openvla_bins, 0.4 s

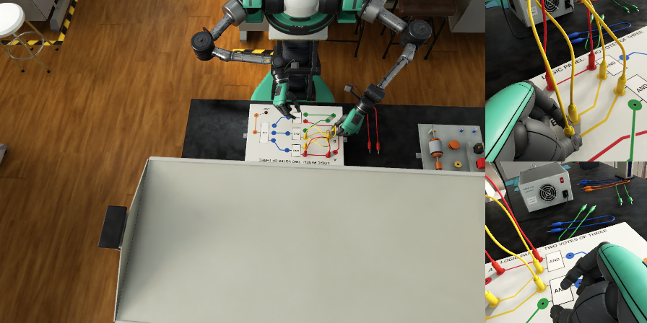R 222 -202 1465, 66 64 40, -57 77 -28, 12, tips 15 28 125, 15 66 126, 6 44 74, -10 40 66, -22 39 60. L 386 -132 1471, -38 21 90, 30 -89 34, 0, tips 20 -38 124, 16 -57 124, 7 -45 62, -10 -43 56, -22 -42 51. Base. Camera 1396, -8 -39 -92

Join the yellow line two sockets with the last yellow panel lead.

128 128 128 128 128 128 31 128 128 128 128 128 128 128 128 128 128 128 128 128 128 128 127 126 122 128 128 128 0 128 154 140 124 104 139 128 128 128 128 128 128 128 128 128 128 128 128
